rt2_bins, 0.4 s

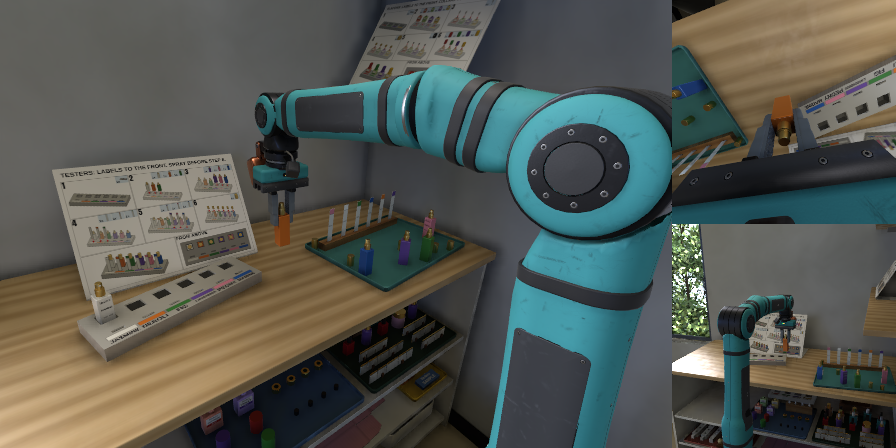R 633 183 190, 0 0 -100, -28 96 -1, 26. Camera -93 339 488, 86 -34 -38, -35 -94 5

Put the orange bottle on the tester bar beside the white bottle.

0 124 215 113 126 129 37 255
